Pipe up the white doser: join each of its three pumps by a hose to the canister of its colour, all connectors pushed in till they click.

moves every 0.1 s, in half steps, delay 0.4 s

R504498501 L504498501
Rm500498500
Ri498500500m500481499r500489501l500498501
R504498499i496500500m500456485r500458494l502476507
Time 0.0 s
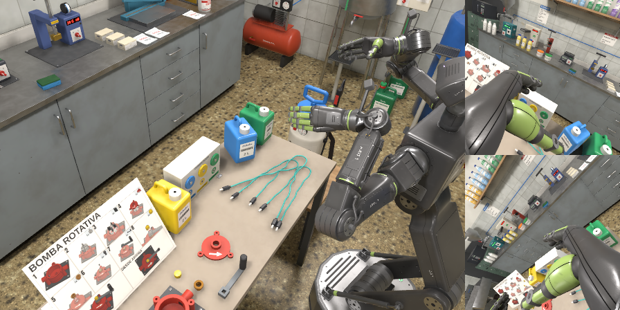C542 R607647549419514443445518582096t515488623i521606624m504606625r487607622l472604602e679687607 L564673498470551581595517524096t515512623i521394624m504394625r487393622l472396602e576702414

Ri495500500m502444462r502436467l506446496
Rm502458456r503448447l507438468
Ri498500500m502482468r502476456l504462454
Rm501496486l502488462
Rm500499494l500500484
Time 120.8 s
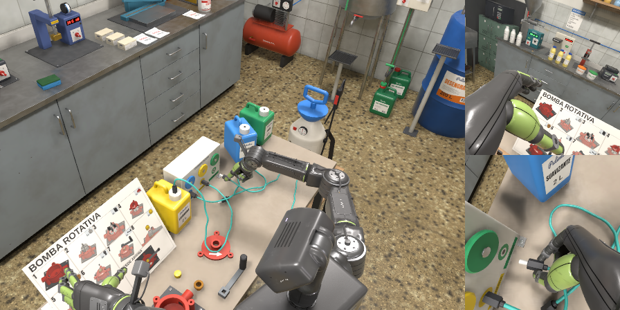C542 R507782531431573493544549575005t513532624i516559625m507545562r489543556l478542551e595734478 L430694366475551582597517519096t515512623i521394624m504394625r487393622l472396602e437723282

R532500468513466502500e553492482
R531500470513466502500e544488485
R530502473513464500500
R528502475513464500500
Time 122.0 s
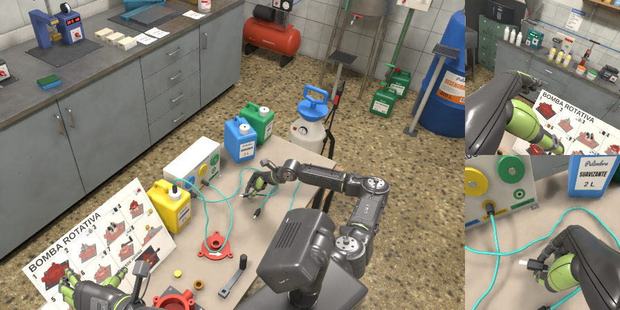C542 R527783511448578466471521593005t512532624i516559625m507545562r489543556l478542551e625731467 L430694366475551582597517519096t515512623i521394624m504394625r487393622l472396602e437723281

R527512471513464502500
R529516471515466500500
R527518471515466500500
R524516474511470501500
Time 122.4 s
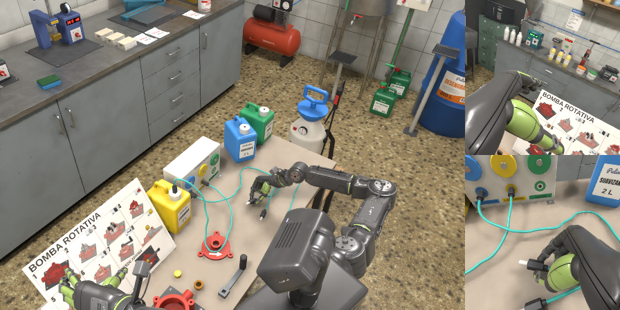C542 R533785505458582462447511584005t512532624i516559625m507545562r489543556l478542551e630731465 L430694366475551582597517519096t515512623i521394624m504394625r487393622l472396602e437723281

R519512478508474500500
R513508486506484500500
hold
hold
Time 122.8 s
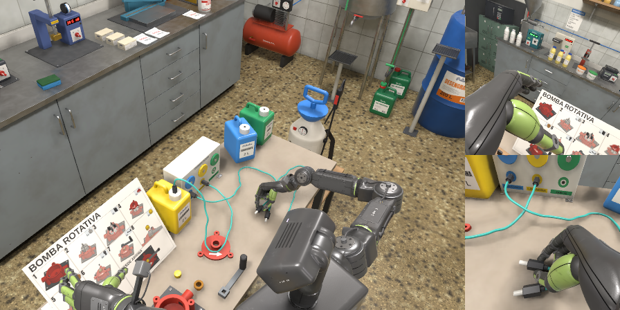C542 R539789499467586461427503568004t512533624i516559625m507545562r489543556l478542551e634731462 L430694366475551582597517519096t515512623i521394624m504394625r487393622l472396602e437723281

Rt502511497i502489496
R501496502t501505499i501495499
R507480508500498500500t500499500i500501500
R512460513501494498500t500498500i499503500
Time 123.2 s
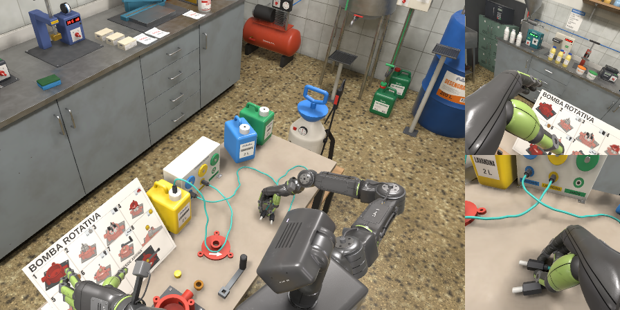C542 R542791496472588461419500558004t512533624i516559625m507545562r489543556l478542551e635730461 L430694366475551582597517519096t515512623i521394624m504394625r487393622l472396602e437723281

R514458511503484495500t500496500i499504500
R514470504504474493500t501493500i499508500m500500502r500499502l500499501
R512480497506468492500t502494500m500499507r500498506l501498505
R511490495505468490500t503497500m500499505r500499504l500499504
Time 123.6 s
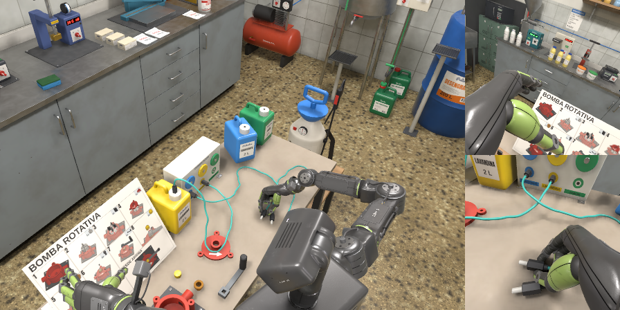C542 R542791496472588461419500558005t512532624i516560625m507545562r489543556l478542551e635730461 L430694366475551582597517519096t515512623i521394624m504394625r487393622l472396602e437723281

R508492493505468490500m500499507r501497504l500499503
R508492491506470492500m500500505r501498504l501498503
R507494494505476494500m499500505
R505494496503482495500r500500502l501499503
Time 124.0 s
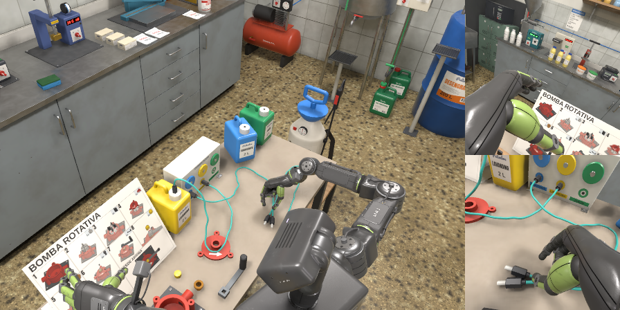C542 R546783498481590460411502546014t512526624i515566625m507545564r490542557l478541551e634730462 L430694366474551582597517519096t515512623i521394624m504394625r487393622l472396602e437723281

R503496497501490496500m500500502r500501502
Re497494503
Rl500501501
hold
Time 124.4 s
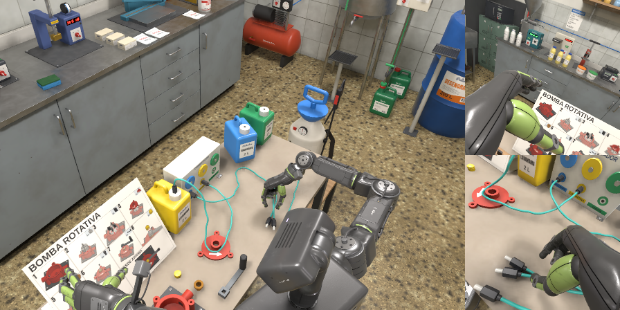C542 R548782496497592461403507523017t515525624i515569625m507543572r491539564l479538557e631731464 L430694366474551582597517519096t515512623i521394624m504394625r487393622l472396602e437723281

R501500496502498499500
R506510479502494499500t501507499i501493499m500500499
R512522461499488498500t500503500i500497500m500501500
R515532452499486496500t501510498i501491498m500500499r499500499l500500499
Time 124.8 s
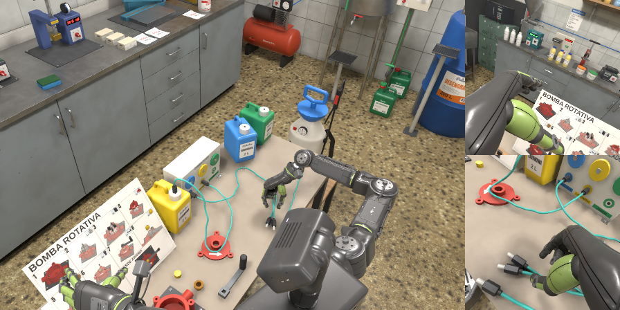C542 R549781496501592461402509518017t515525624i515569625m507543574r491540565l479538559e629730465 L430694366474551582597517519096t515512623i521394624m504394625r487393622l472396602e437723281

R514538454501488498500t500498500i500502500m499500501r499500501l500500501
R508534469499492498500t500508498i501492498m500500499r500500499l500500499
R504524484t499495501i499504501m500500501r500500501l500500501
R500514494i499504502
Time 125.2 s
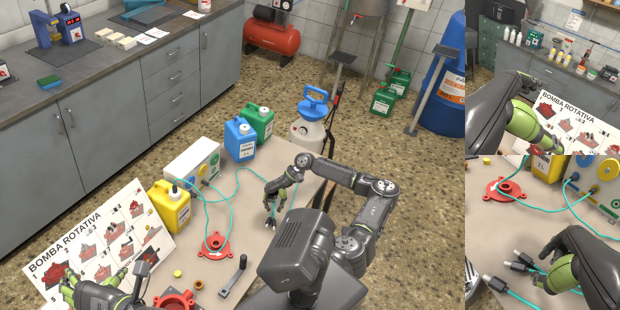C542 R550784491504592462401509514011t515529624i515565625m507543573r491540566l479539559e631730464 L430694366475551582597517519096t515512623i521394624m504394625r487393622l472396602e437723281

R501506498i499508502
Ri498508502
Ri498508501
R500508500499498498500i498508501
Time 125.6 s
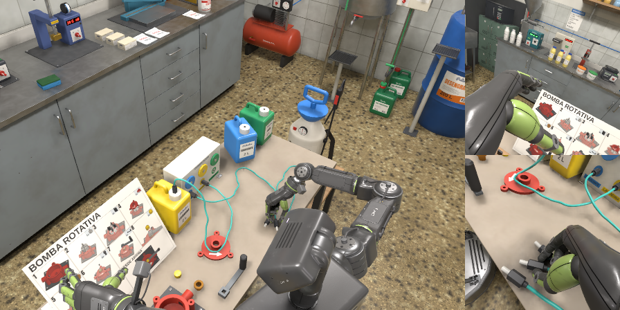C542 R552791484507592462401511507004t515533623i516560624m507543573r490540565l478539559e633730462 L430694366474551582597517519096t515512623i521394624m504394625r487393622l472396602e437723281

R500512500500492500500i499509501
R500516500500484500500
R502520499498482499500i499510501
R502518499498484499500
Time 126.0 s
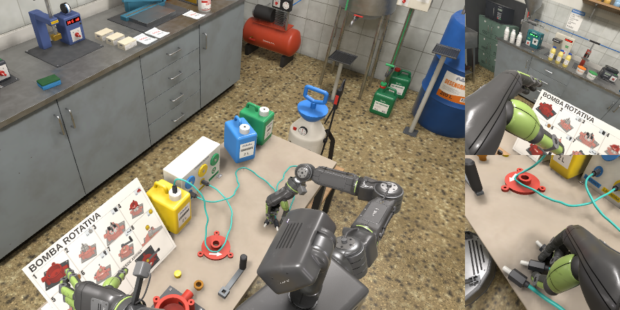C542 R553791484507592462401510507011t514527624i515563625m507543574r490540566l478539560e633730462 L430694366474551582597517519096t515512623i521394624m504394625r487393622l472396602e437723281

Rt500505500i499501501
R505516496i499500501
hold
R508516498499498496500t501504500i500500501
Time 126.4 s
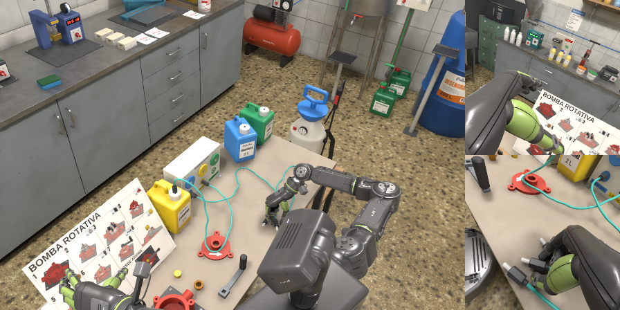C542 R552792484508593463400508498012t514527624i516564624m507543574r490540566l478539560e632731463 L430694365474551582597517519096t515512623i521394624m504394625r487393622l472396602e437723281

Rt501502500i500502501
Rt501506499i500498500m500500498r500500498l501500498
Rt501509497i501494498m500500497r500500497
Rm500500497l501500497
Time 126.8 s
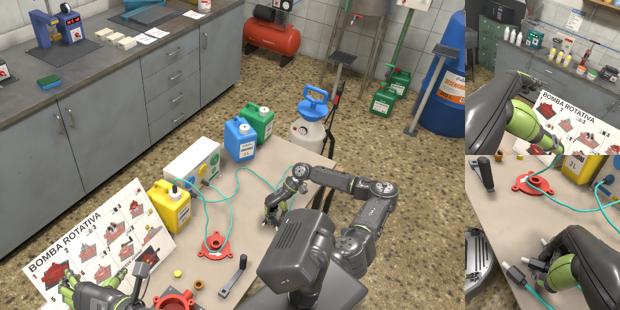C542 R552792484509593464400507495007t515531624i515563624m507543574r490540566l478539560e631732464 L430694365474551582597517519096t515512623i521394624m504394625r487393622l472396602e437723281

R508516498494500495500t501509497i501493498m500500497r500500497l501500497
R506516500484502494500t500508498i500493499m500500497r500500497
R507516502476502495500m500500497r500500497l501500498
R507518502471500494500m500500497r500500497l500500498
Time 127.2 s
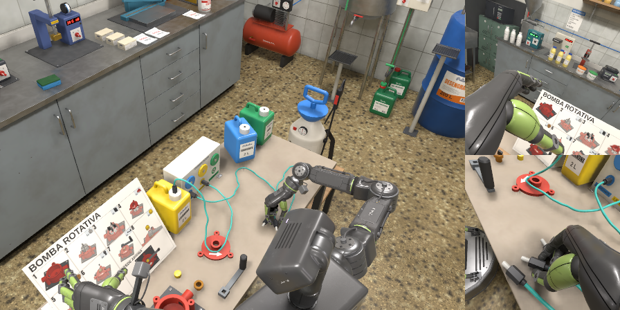C542 R552792484509593464400507494006t515532624i516563624m507543573r490540565l479539559e631732464 L430694365475551582597517519096t515512623i521394624m504394625r487393622l472396602e437723281

R507518502471500494500
R507518502471502494500t501509497i501494499m500500497r500501497l500500498
R507520502473502493500
R506518500476500495500m500500497r500501498l500501498
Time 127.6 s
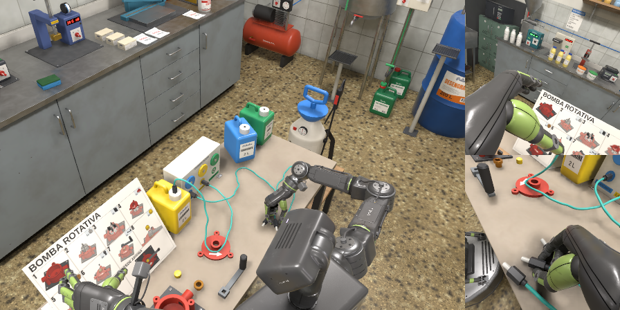C542 R552792484509589454400507495004t515533624i516561624m507543569r490540561l479539555e628734465 L430694365475551582597517519096t515512623i521394624m504394625r487393622l472396602e437723281

R506518498484500496500
R505516496493500496500
Rm500501499r500501499l500501499
hold
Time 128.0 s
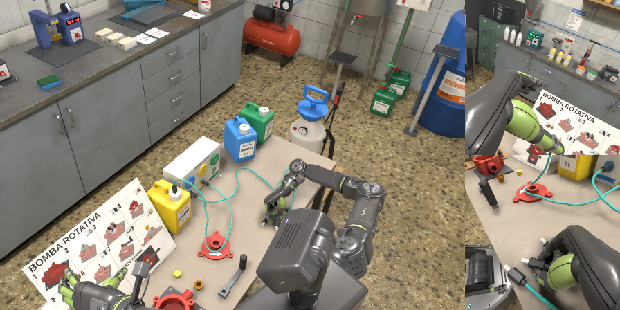C542 R552792485509577437400508494004t515533624i516561624m507544566r490540558l479539553e622738468 L430694366475551582597517519096t515512623i521394624m504394625r487393622l472396602e437723281

hold
Rt501516495i501488496r499501500
Rt503525490i503479492
Rt503526489i503479491l500501500
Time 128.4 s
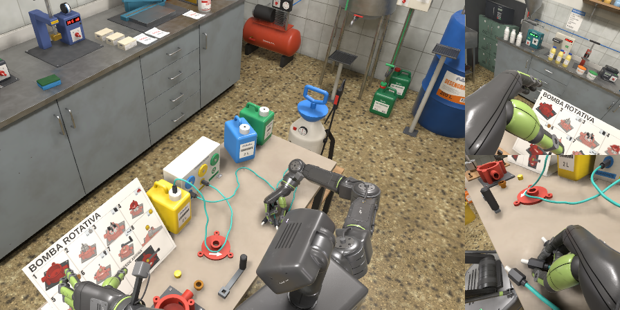C542 R552792485510572431400507494004t515533624i517561624m507544564r490541557l479540552e620739469 L430694366475551582597517519096t515512623i521394624m504394625r487393622l472396602e437723281

R505512496i503479491
R506492498i503479491r500501499e502490501
R503472503499504496500e508480500
R489456514494516495500t503523491i504481493
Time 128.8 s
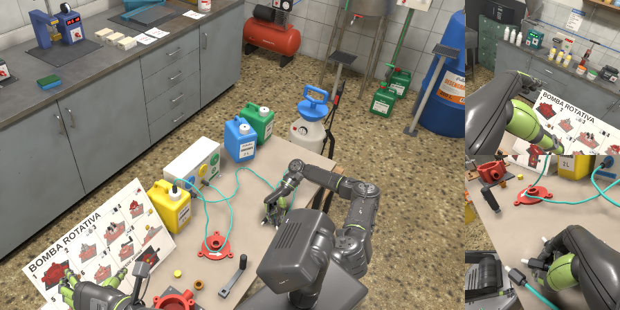C542 R552792485510572431400508494004t515534624i517560624m507544563r490542556l478541551e620739469 L430694366475551582597517519096t515512623i521394624m504394625r487393622l472396602e437723281

R480458525491526490500t502515496i502489497m500501499
R475472530488532489500t501511497i500492498
R472488531489534491500t502510497i499491497
R472496533491536490500
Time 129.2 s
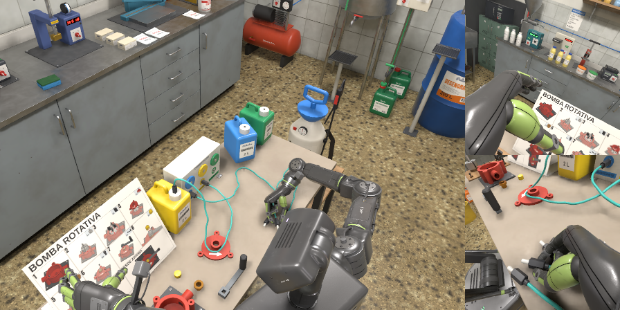C542 R553790485510572431401509495003t515534623i516560624m507544563r490543556l478542551e621737469 L430694366475551582597517519096t515512623i521394624m504394625r487393622l472396602e437723281

R474496533490536488500
R474496531488534489500
R474496531489534491500
R475496530491534490500
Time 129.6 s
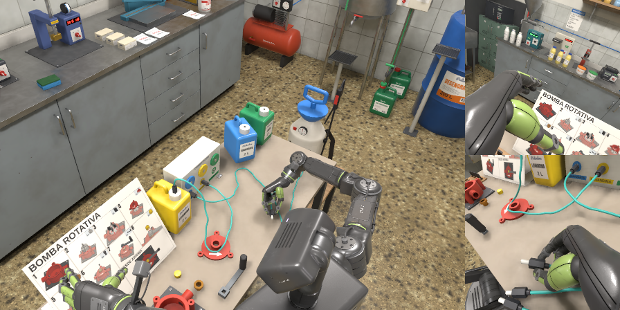C542 R547784491498566425403516516004t514535624i516562625m507545562r490543556l478542551e620736470 L430694366474551582597517519096t515512623i521394624m504394625r487393622l472396602e437723281

R475496530491536490500
R475496528491536490500
R473496529491534490500
R473496529490534488500
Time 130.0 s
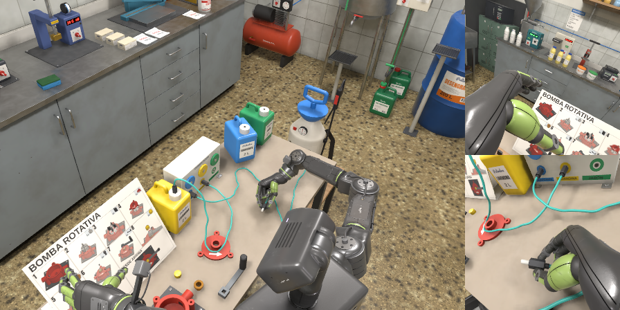C542 R541783498483560422412527539004t514534624i516561625m507545562r490543556l478542551e618736471 L430694366474551582597517519096t515512623i521394624m504394625r487393622l472396602e437723281

R475498528490534488500e493490504
R475496528491534490500t501511497e495484504
R475496528489536491500e493490504
R475494528488536489500
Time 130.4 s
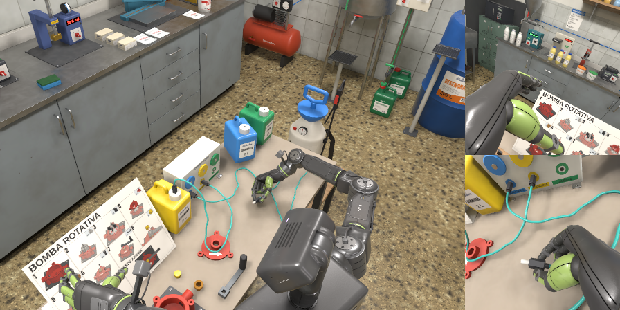C542 R535782505467556424428536559004t514534624i516561625m507545562r490543556l478542551e617736471 L430694366474551582597517519096t515512623i521394624m504394625r487393622l472396602e437723281

R473494529490534488500
R472496527491534490500
R472496527491534490500
R474494526488536489500
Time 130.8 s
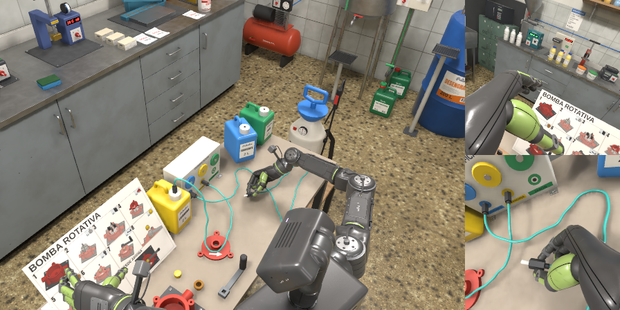C542 R528782512451553430448547572004t513534624i516561624m507545562r490543556l478542551e615733472 L430694366475551582597517519096t515512623i521394624m504394625r487393622l472396602e437723281

R472494527488536489500
R472494527491534490500
R474496526491534490500
R474496524490536488500
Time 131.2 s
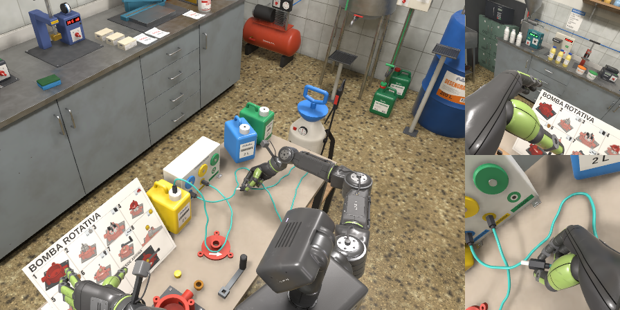C542 R522781518439552441472556578004t512534624i516561624m507545562r490543556l478542551e612732474 L430694366475551582597517519096t515512623i521394624m504394625r487393622l472396602e437723282

R473496522488536489500e464480511
R475498520489536491500e467480508
R476500517491534490500e466484506
R477502515491532490500
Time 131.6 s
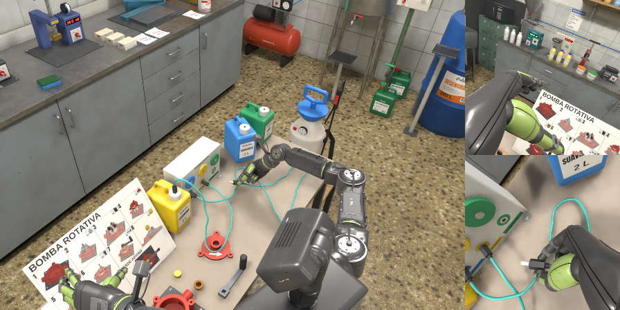C542 R516780525429553454498564577004t512534624i516561624m507545562r490543556l478542551e606729476 L430694366475551582597517519096t515512623i521394624m504394625r487393622l472396602e437723282

R481502512491530490500
R484504509491526492500
R487500506494520495500
R494500502497510497500
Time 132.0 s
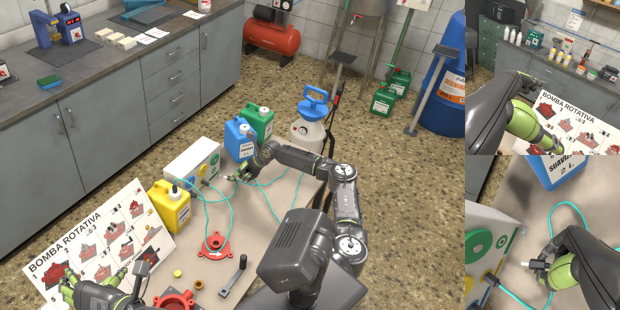C542 R510781531423556470523569569004t512535624i516561625m507545562r490543556l478542551e598726478 L430694366475551582597517519096t515512623i521394624m504394625r487393622l472396602e437723281

hold
hold
hold
hold
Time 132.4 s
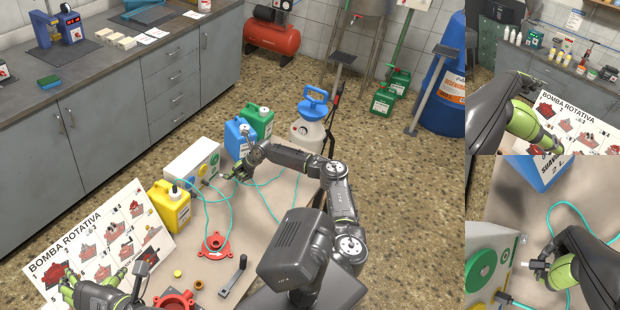C542 R506782534421558481539571558004t512535624i516561625m507545562r490543556l478542551e592724479 L430694366475551582597517519096t515512623i521394624m504394625r487393622l472396602e437723282

hold
R503498497
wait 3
R494496502499508498500
R487494504499518496500
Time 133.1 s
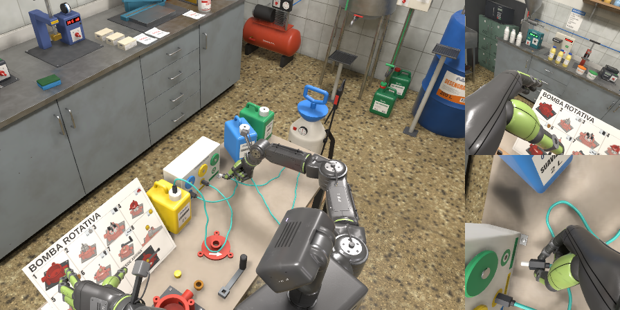C542 R505782534421559482540571558004t512535624i516561625m507545562r490543556l478542551e591724479 L430694366475551582597517519096t515512623i521394624m504394625r487393622l472396602e437723282

R483492505497520497500
R483492505497520497500
R487494504499516496500
R490494503499512496500
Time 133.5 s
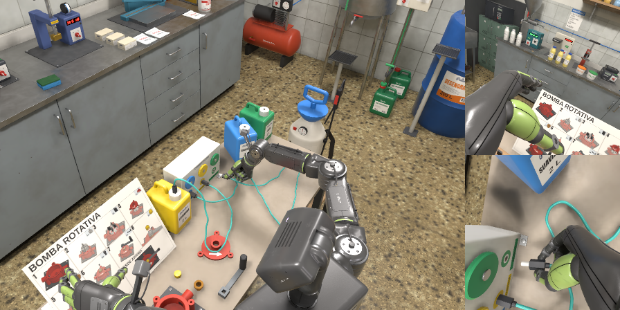C542 R505782534421560485543571556004t512535624i516561625m507545562r490543556l478542551e591724479 L430694366475551582597517519096t515512623i521394624m504394625r487393622l472396602e437723282

R496496501
hold
hold
R498498501
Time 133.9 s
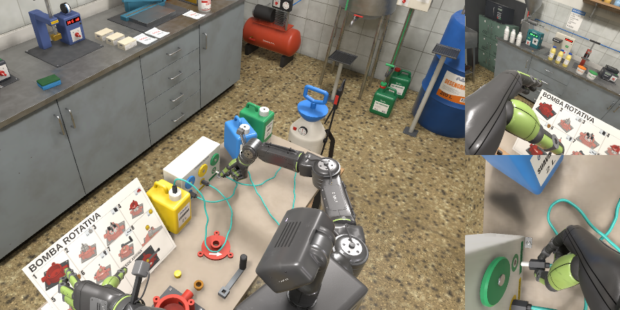C542 R501781536421562495552571548004t511535624i516561625m507545562r490543556l478542551e585722479 L430694366475551582597517519096t515512623i521394624m504394625r487393622l472396602e437723282

R493498504
R491498505
R493498504
R493498504
R493496504
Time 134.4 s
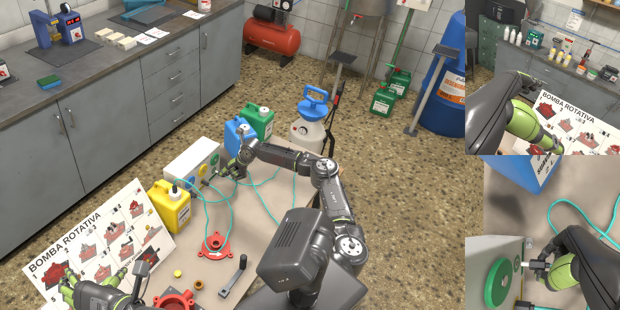C542 R500781536422562496553570547004t511535624i516561625m507545562r490543556l478542551e583722479 L430694366475551582597517519096t515512623i521394624m504394625r487393622l472396602e437723282

R490494503
R486494502
R484494503t504513496i502487496
R485494504t505515495i502484495
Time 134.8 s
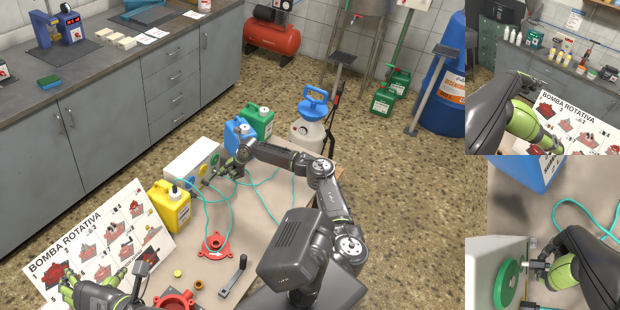C542 R498781537422562495553570547004t511535624i516561625m507545562r490543556l478542551e580723479 L430694366475551582597517519096t515512623i521394624m504394625r487393622l472396602e437723282

R488494503t505517493i503481493
R492494502t506519492i504478491
Rt507521491i505475489
R494494500t507521491i504474488
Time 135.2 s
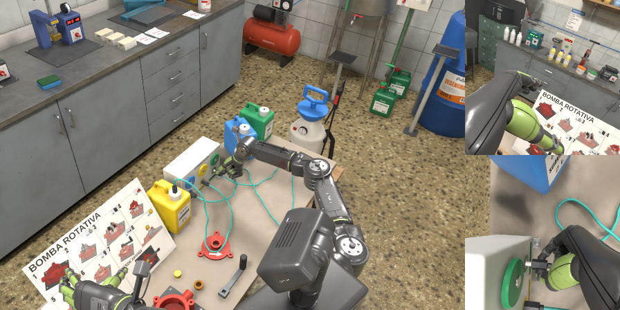C542 R496781538422562495553570547003t511536623i516562625m507545562r490543556l478542551e577723479 L430694366475551582597517519096t515512623i521394624m504394625r487393622l472396602e437723282

hold
hold
R490486503
R487480506
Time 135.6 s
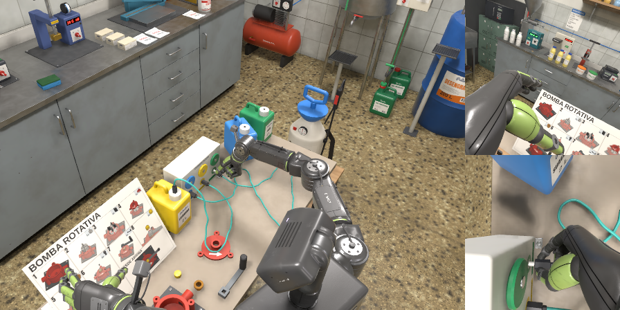C542 R496781539422563495554570547001t510538622i516562625m507545562r490543556l478542551e576723479 L430694366475551582597517519096t515512623i521394624m504394625r487393622l472396602e437723282

R487480504
hold
hold
hold
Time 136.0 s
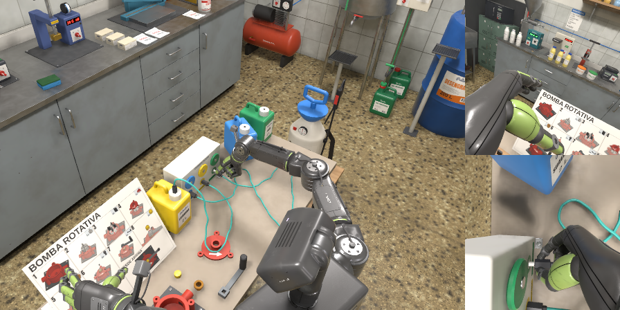C542 R496781539422563495554570546000t510538622i518562625m507545562r490543556l478542551e575723478 L430694366475551582597517519096t515512623i521394624m504394625r487393622l472396602e437723282

R502500493t504510497i501486496
R509508489t499500500i500499500e520496503 Le502500499
R510506491501500502500t499498500i500502500
R508502493t499498500i500504500
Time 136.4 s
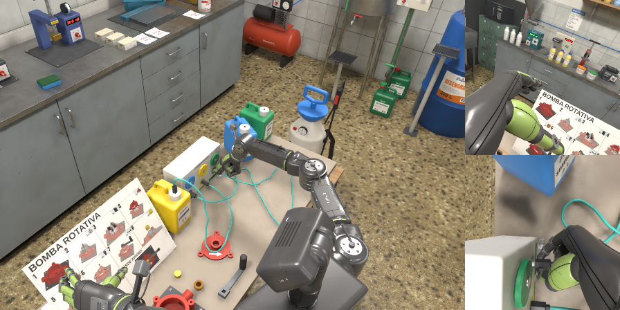C542 R495779540422563495554570546001t510538622i518563625m507545562r490543556l478542551e574723478 L430694366475551582597517519096t515512623i521394624m504394625r487393622l472396602e437723282

R512502490
R518502489
R521500488t500498500i500499500m500500501r500500501
R519500486t501496500i500498500m500499502r500499501l500499501
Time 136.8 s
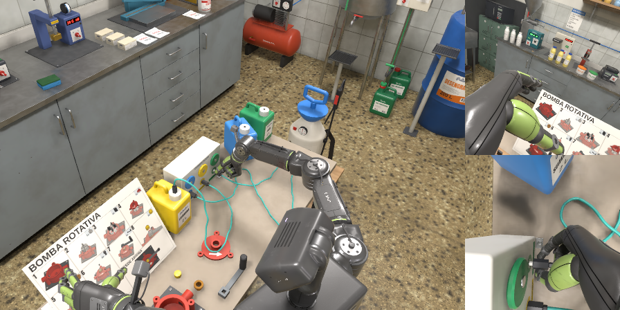C542 R496781539421562496553571547004t510536623i518564625m507545562r490543556l478542551e577722479 L430694366474551582597517519096t515512623i521394624m504394625r487393622l472396602e437723281

R512498492t501495500i499498500m500499503r500499502
Rt502495501i498500500m500499505r500498503l501498505
Rt503496501i498501500m499500506r500499506l500499504
Rt503497501m499500506l500499502
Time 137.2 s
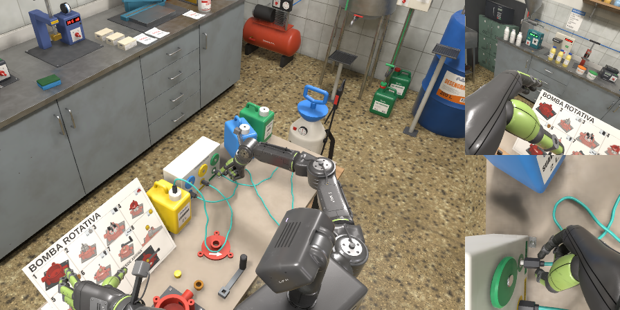C542 R499781536422562496553571547006t510534623i518566625m507545563r490543556l478542551e581722479 L430694366475551582597517519096t515512623i521394624m504394625r487393622l472396602e437723281

Ri499501500m500500502r500499504l501498503
R501500498i499501500m500500502r500499503l501499503
Rt501504500i500496500m500499504r500500503l501500504
Ri500496500r500500502
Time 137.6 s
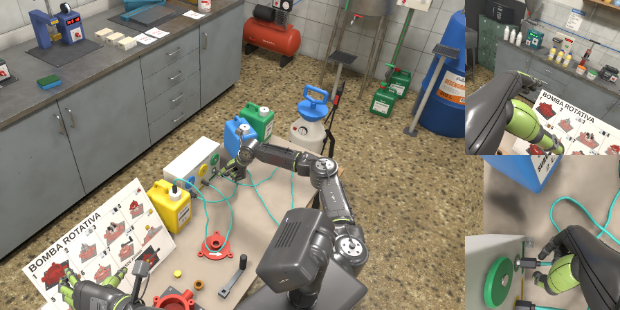C542 R500781536422562496553571547011t513529624i516566625m506544569r490541561l478540555e583722479 L430694366475551582597517519096t515512623i521394624m504394625r487393622l472396602e437723281

R502498499i500495500m500500503
Rt500503500i500495500
Ri500495500
Rt500503501i500495500
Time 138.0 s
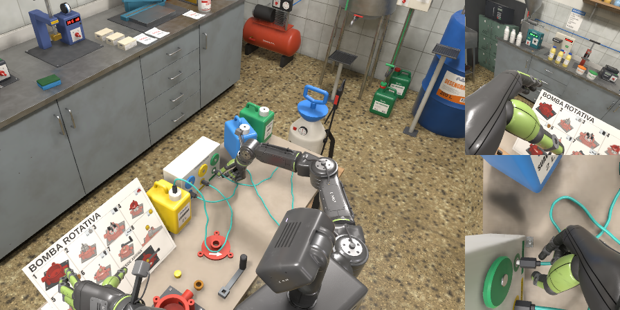C542 R500782536422562496553571547012t514528624i515566625m506544572r490540565l479539558e583722479 L430694366475551582597517519096t515512623i521394624m504394625r487393622l472396602e437723281

Rt500503501i500498500
Rt500504500i500500499
Rt500502499i500497499
Rt501506498i502491498m500500498r500500499l500500499
